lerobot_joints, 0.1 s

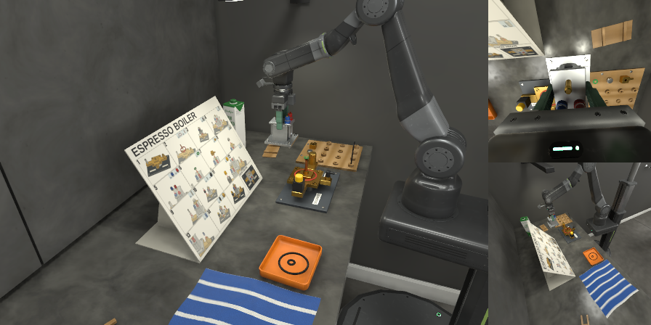R joints 2 36 76 0 67 -10, 588 -89 204, 0 -1 -100, 14 -99 1, 58. Torso joints 480. Base. Camera 83 992 664, 47 -75 -46, -86 -51 -4
{"j1.pos": 2.4, "j2.pos": 36.4, "j3.pos": 76.1, "j4.pos": -0.4, "j5.pos": 67.4, "j6.pos": -10.3, "grip.pos": 53, "t1.pos": 479.9, "forward.pos": 0.0, "left.pos": 0.0, "turn_left.pos": 0.0}

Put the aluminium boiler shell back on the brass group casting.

{"j1.pos": -0.8, "j2.pos": 29.7, "j3.pos": 85.7, "j4.pos": -0.3, "j5.pos": 64.6, "j6.pos": -7.1, "grip.pos": 43, "t1.pos": 480.0, "forward.pos": 0.0, "left.pos": 0.0, "turn_left.pos": 0.0}
